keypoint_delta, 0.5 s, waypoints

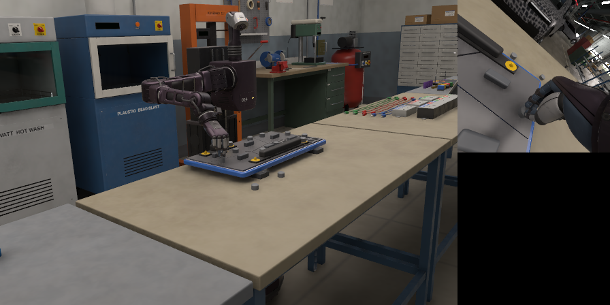R -39 394 1449, 0 100 0, 63 0 -77, 2, tips 13 30 105, 20 44 106, 6 44 106, -8 34 56, -18 33 50. Base. Camera 468, -1 26 97, 100 3 0

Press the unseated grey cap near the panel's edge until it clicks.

R499517502503500495497499502t501510498i499495498m499495498r500500499l500500500 B500500500
